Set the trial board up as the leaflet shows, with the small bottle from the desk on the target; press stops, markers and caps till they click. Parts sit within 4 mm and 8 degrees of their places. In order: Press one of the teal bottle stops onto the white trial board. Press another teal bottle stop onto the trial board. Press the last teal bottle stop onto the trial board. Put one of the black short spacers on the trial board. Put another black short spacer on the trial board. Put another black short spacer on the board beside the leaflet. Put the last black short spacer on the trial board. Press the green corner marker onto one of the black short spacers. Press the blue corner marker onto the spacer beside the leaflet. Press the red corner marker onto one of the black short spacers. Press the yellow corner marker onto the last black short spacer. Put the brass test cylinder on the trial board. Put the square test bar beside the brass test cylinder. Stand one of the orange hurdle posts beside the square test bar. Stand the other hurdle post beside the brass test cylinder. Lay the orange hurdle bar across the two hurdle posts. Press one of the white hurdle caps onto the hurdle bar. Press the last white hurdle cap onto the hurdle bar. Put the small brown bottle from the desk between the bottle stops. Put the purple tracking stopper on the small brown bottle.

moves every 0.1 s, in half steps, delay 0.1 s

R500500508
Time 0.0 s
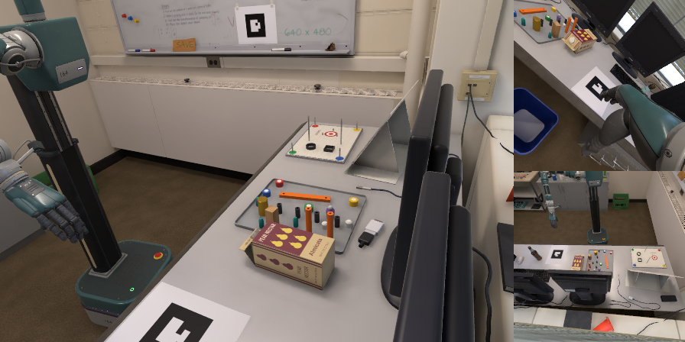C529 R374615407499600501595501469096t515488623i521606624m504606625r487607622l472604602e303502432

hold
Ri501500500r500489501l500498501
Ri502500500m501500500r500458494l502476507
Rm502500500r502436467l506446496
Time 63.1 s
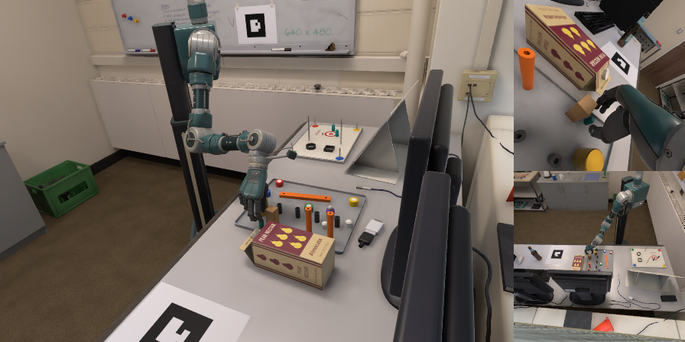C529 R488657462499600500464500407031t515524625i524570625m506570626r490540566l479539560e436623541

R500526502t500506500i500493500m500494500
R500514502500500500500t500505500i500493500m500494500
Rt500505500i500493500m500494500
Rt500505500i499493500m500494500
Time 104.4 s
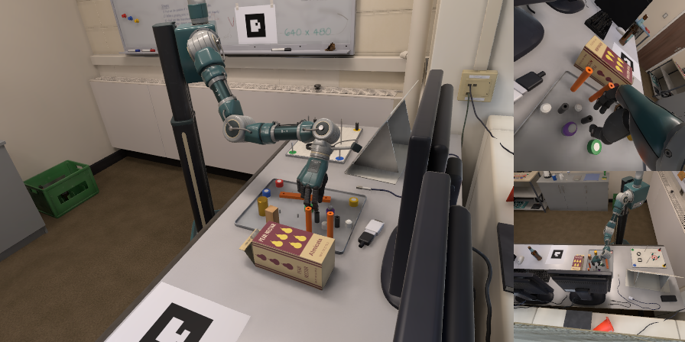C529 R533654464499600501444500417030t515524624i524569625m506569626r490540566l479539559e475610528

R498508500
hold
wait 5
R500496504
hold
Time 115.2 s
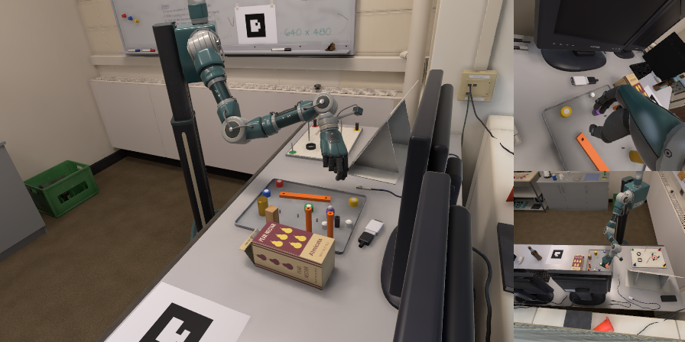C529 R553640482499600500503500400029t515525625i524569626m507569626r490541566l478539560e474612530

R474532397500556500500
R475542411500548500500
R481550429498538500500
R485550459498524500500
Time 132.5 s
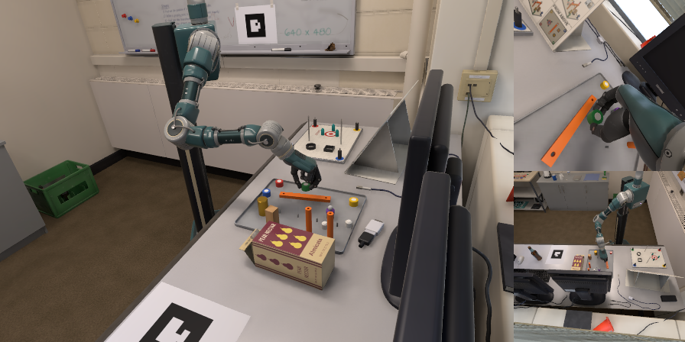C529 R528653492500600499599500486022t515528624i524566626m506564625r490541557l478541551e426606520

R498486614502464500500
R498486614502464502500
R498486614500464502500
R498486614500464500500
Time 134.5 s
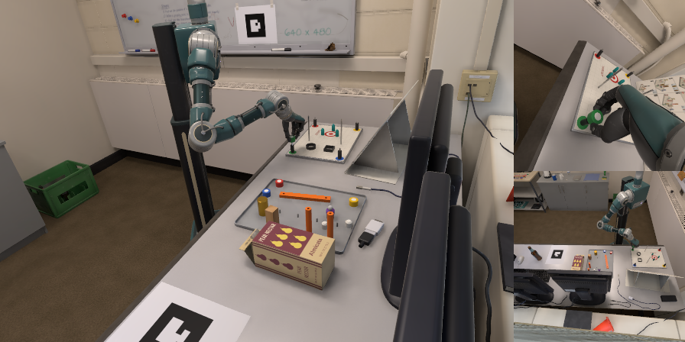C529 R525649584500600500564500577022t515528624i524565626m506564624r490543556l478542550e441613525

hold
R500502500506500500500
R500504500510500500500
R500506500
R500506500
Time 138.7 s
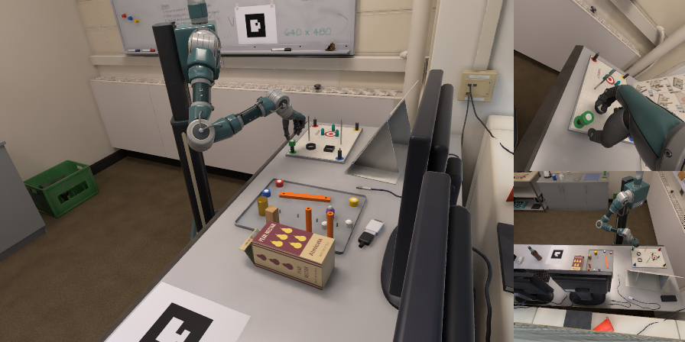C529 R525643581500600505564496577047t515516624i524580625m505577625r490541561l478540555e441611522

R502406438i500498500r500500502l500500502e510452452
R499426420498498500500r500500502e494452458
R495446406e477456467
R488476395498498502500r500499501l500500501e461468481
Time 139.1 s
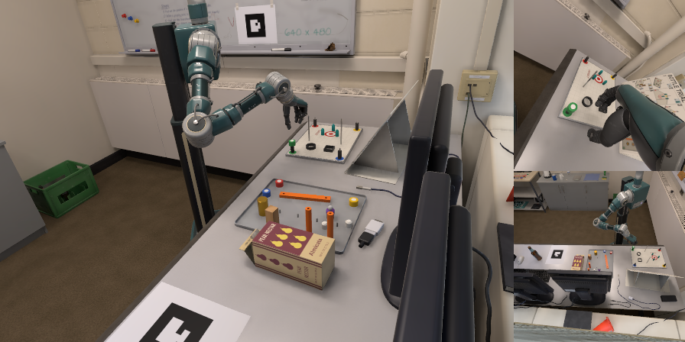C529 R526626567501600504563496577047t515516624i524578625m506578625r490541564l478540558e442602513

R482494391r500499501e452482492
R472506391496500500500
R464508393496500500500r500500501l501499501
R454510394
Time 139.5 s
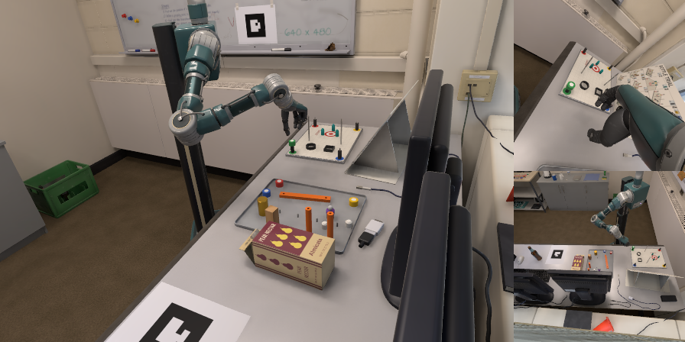C529 R522624545501600503563497578047t515516624i524578625m506578625r490540565l478540559e433598511

R448512398498498502500
R439522406
R437536414496498500500
R437556426
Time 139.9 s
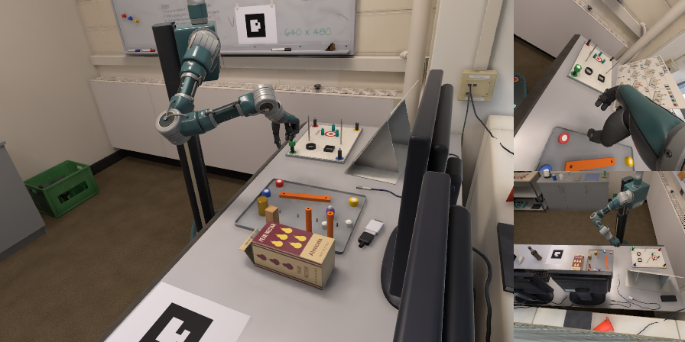C529 R512627525501600503562498578047t515516624i524578625m506578625r490541566l479539560e423597514

R440574438
R442586446498500502500
R446590452
R453590462498498502500
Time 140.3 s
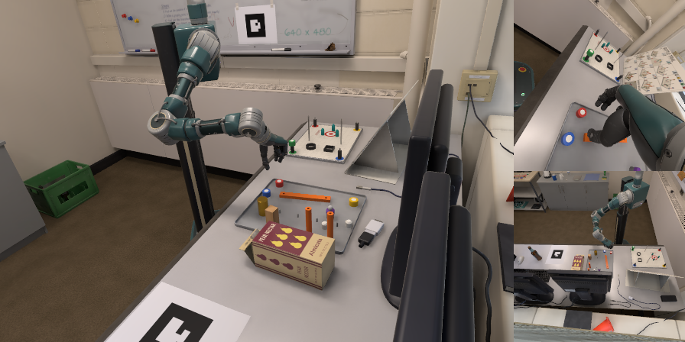C529 R501640513501600502562498578047t515516624i524578625m506578625r490541566l479539560e414599520

R463584473
R479568485
R488548494498500500500
R496524500
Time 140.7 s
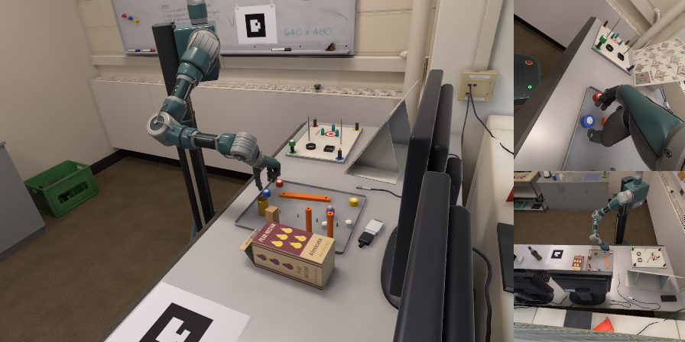C529 R494658507501600501561499579047t515516624i524578625m506578625r490541566l479539560e411602523

hold
R502500502
hold
hold
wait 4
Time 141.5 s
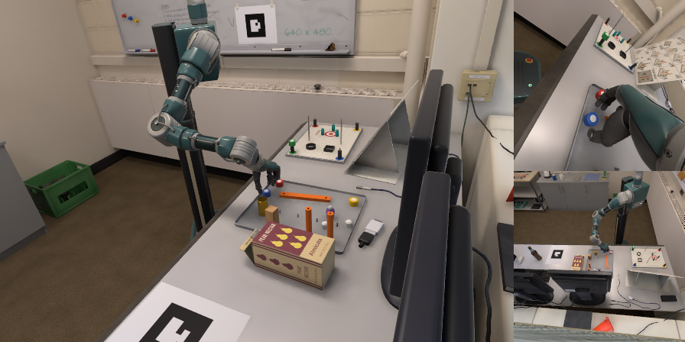C529 R493660507501600501561499579047t515516624i524578625m506578625r490541566l479539560e411603524

R502510502t500505500i500495500m500496500
R502522502
R502526502t500505500m500496500
R500522502t500504500i500496500m500496500
R500512502t500504500i500496500m500496500
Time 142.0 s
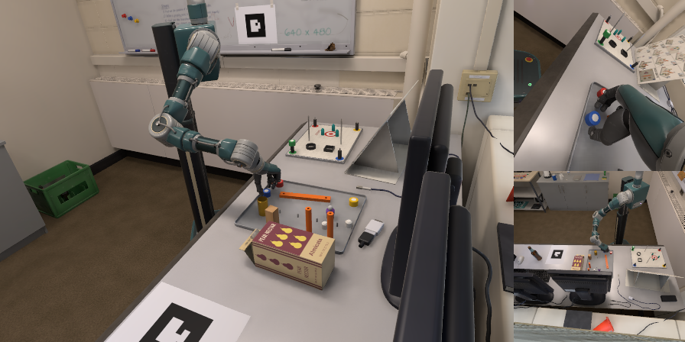C529 R494663507501600501561499579038t515520624i524573625m506574625r490541566l479539560e412604525

R500506502t500504500i500496500m500496500
Rt500504500i500496500m501496500
Rt500504500i500496500m501496500
Rt500504500i500496500m500496500
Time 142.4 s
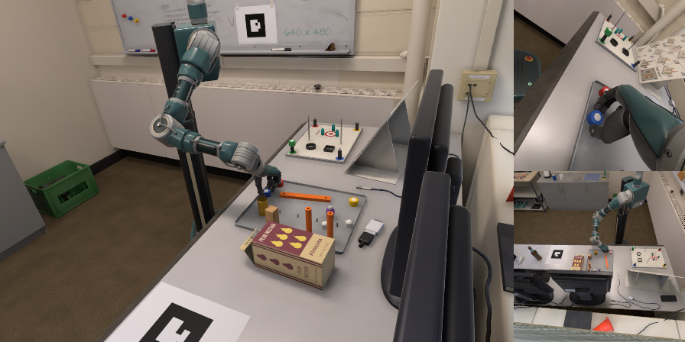C529 R494665507501600501561499579029t515525624i524569625m506569625r490541566l479539560e413605525

Rt500505500i500496500m500496500
Rt500499500i500501500m500496501
Rt500502499i500499500m500501500
Rt501509498i499496499m500498499r500500499l500500499
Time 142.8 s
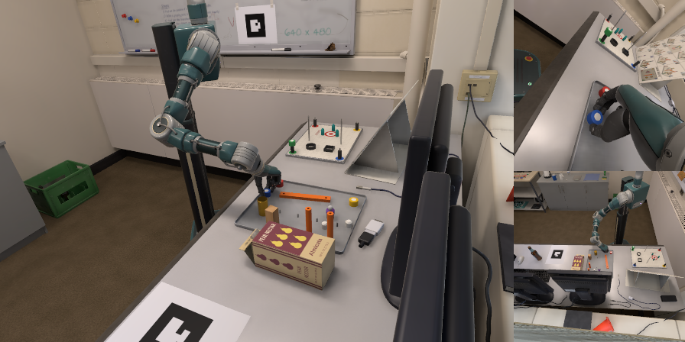C529 R494665507501600501561499579025t515526625i524567625m507565626r490541566l479539560e413605525

Rt501516496i499493498m499496497r500500497l500500497
Rt501513497l501500497
Rt501512497m500494498r500500497
Rt501512497r499500497l501501497
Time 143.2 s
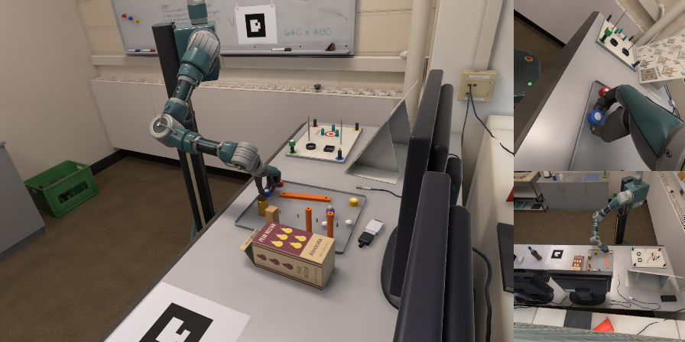C529 R494665507501600501561499579023t515528624i524567625m506565624r491540563l479539557e413605525

Rt501513497i499493499
Rr500500497
R502488502t501514496i499492498r500501497l500500498
R504466504l500500498
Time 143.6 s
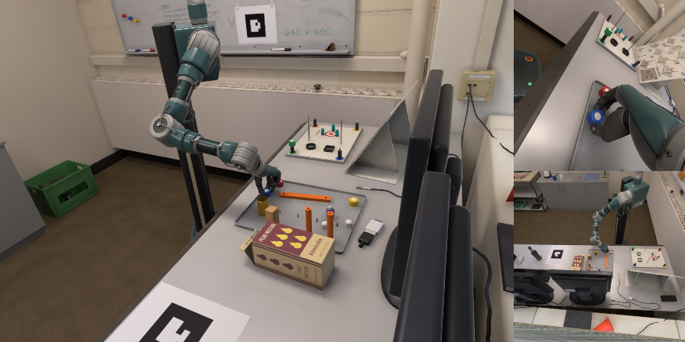C529 R494665507501600501561499579023t515528624i524566626m507565625r490540560l479540554e413605525

R518444513500504500500r500501497l500500498
R537434527500508500500t502514496m499494498l500501498
R561440542500512500500t502515496r500501498
R578454555500514500500
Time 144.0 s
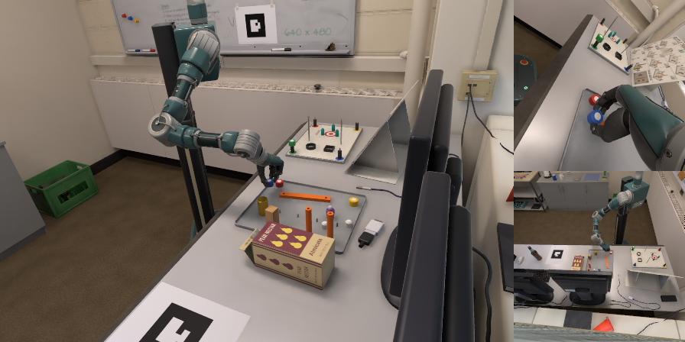C529 R498654510501600501564499577022t515528624i524566625m506565625r490541557l479540552e412603524

R590470561500518500500m500493498r499501499l500501500
R594480563500518500500
R594486565500518500500t502517495i498491497m500493497r500501499l500501500
R592486565500518500500
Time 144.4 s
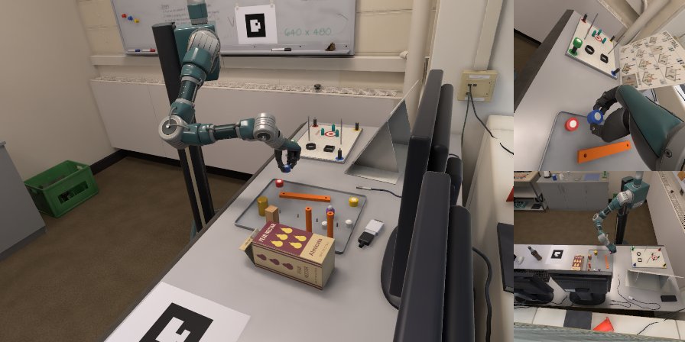C529 R516649522500600500573500569022t515528624i524566625m506565625r490542556l478542551e421605521

R592486565500520498500
R592486563500520498500i499491498
R592486565500518498500
R594484565500518498500e585524517
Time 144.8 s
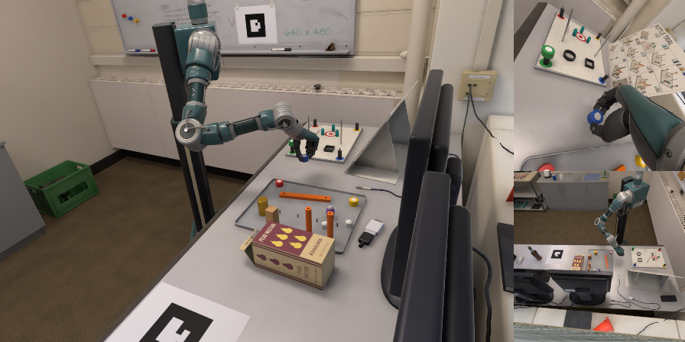C529 R535646535499600500581500559022t515528624i524566625m506565624r490543556l478542551e435609521

R592486565500518498500e587526527
R592486565500520498500e589526533
R590488565500520498500e591522537
R590486565500518498500e590518543
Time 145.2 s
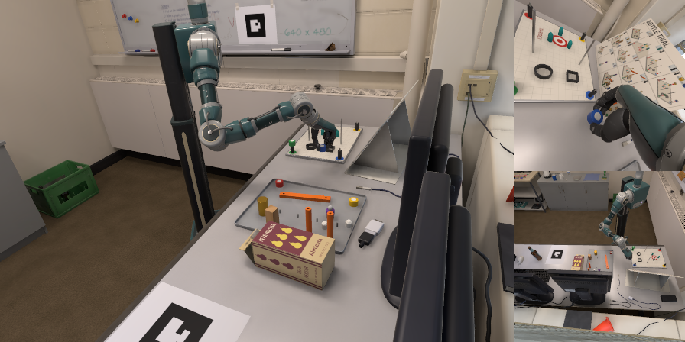C529 R553644548500600500588500548022t515528624i524566625m506565624r490543556l478542551e452614525

R582496559500516500500
R570510551498514500500
R549526536498512498500
R527534521
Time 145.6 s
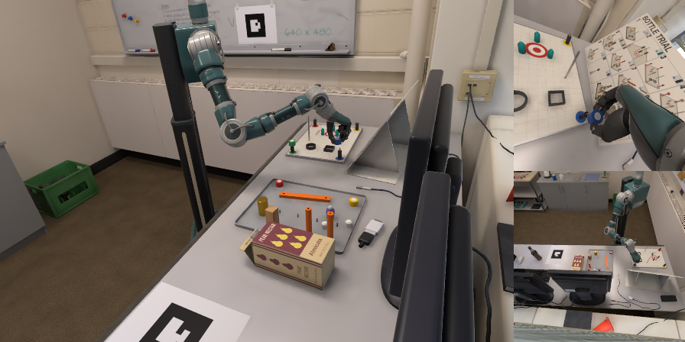C529 R569644559499600499592501538022t515528624i524566625m506565624r490543556l478542551e469617534

R508530508
hold
R498502502
hold
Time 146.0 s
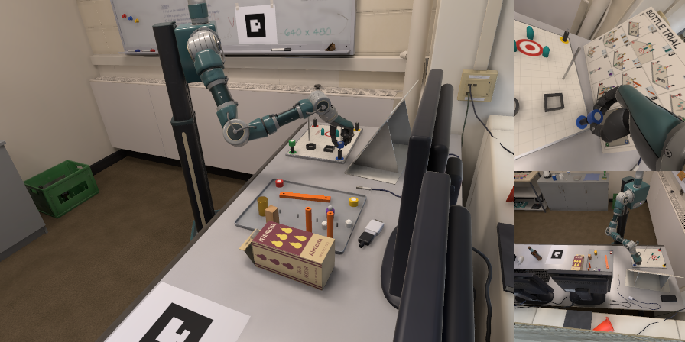C529 R572649560500600499593500536022t515528624i524566625m506565624r490543556l478542551e471618538

hold
hold
hold
R496498502
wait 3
R496502502506500500500
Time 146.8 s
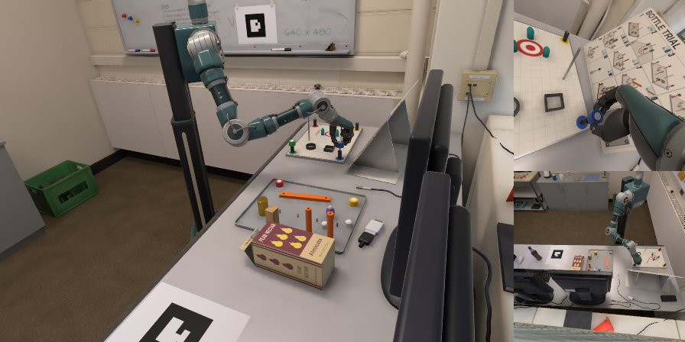C529 R572649560500600499593500536022t515528624i524566625m506565624r490543556l478542551e471619538

R496504500508500500500
R496506500506500500500
R498504500
R498508502
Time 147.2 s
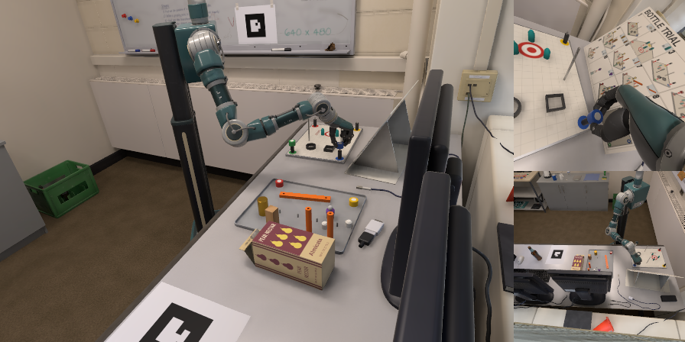C529 R571650560500600503593499536022t515528624i524566625m506565624r490543556l478542551e470619538

R498510502
hold
hold
hold
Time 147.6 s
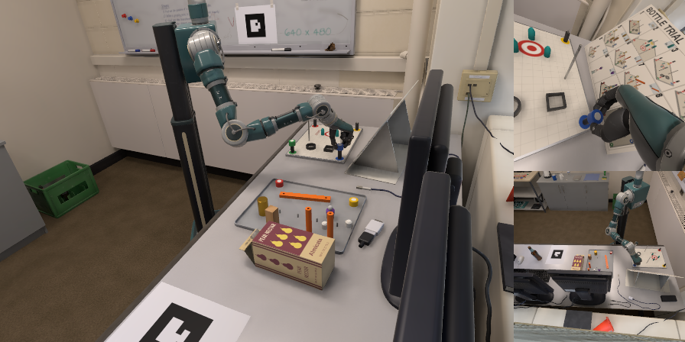C529 R571652560500600503593499536022t515528624i524566625m506565624r490543556l478542551e470619538

R498504500t502520494i498488496m500492497r499500500
R498510500t504531488i498483494m500486495
R498514502t504534485i497481493m500485493
R498516502t504535485i497480493m499484493
R498518502
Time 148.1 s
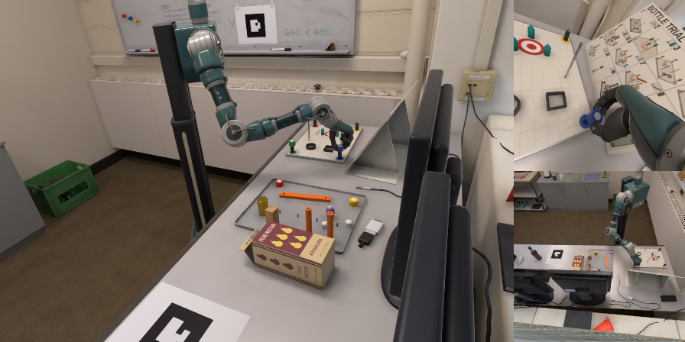C529 R571653560500600503593499536021t515529624i524566625m506564624r489543556l478542551e469619538

R498522502500500502500m499485494
R498524500
R498522502
hold
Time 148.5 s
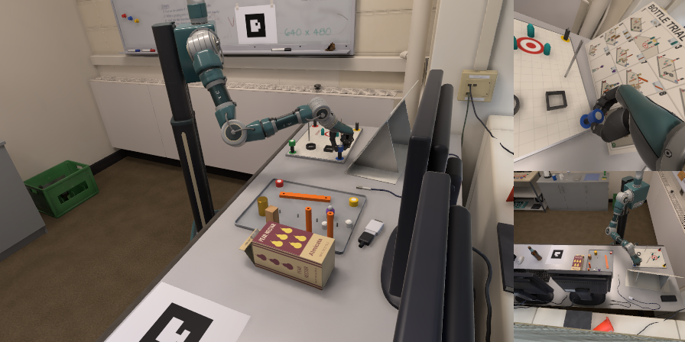C529 R571654560500600504593498536019t514530624i524565625m505563624r489543556l478542551e470619539

Rt505535485i498482494
R498512502
R496502502
R498498502
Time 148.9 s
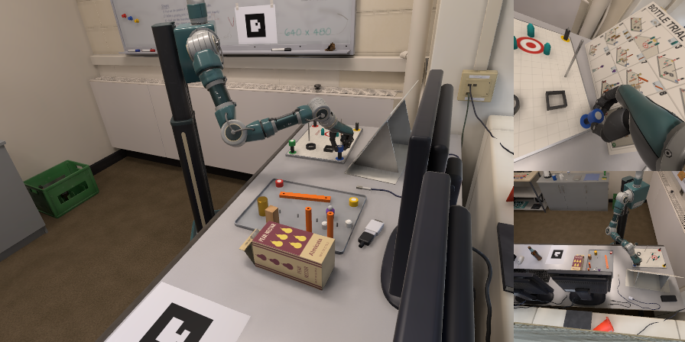C529 R571654560500600504593498536019t514530624i525565625m505563624r489543556l478542551e470619539

R498494502
hold
Rt504532487i496483495m500487495
Rt504533486i496483494m500487494
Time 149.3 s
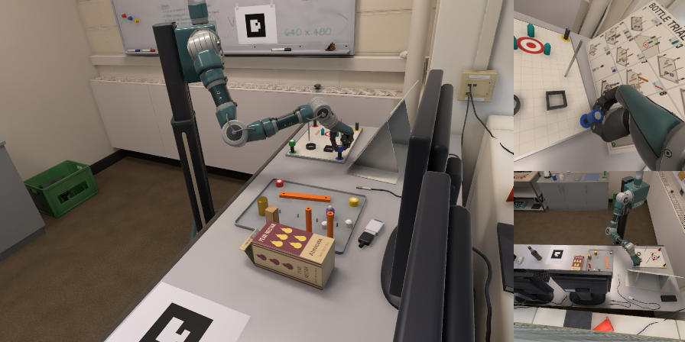C529 R571654560499600503593500536019t514530624i525565625m506563624r489543556l478542551e470619538

Rt505535484i497481493m500486493
R498496502
Rt502518494i498490497m500492497
R498498502t499500500i499500500m499500500
R498500502t500499500i499501500m500501500
Rt500499500i500502500m500502500
R498500500t500499500i499502500m500502500
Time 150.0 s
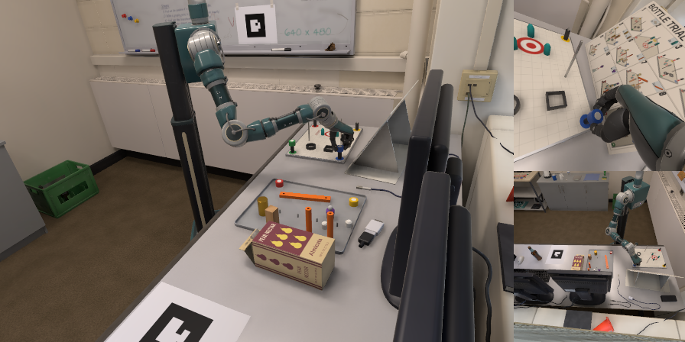C529 R571654560500600503593499536023t514527624i524567626m505564624r489543556l478542551e470619538

Rt500498500i499503500m500502500
R496484500500502500500t500491500i500507500m500509501r500499504l501498502
R492460500t501493500i500505500l500499503
R478440491500510500500m501505501r500498507l501498506
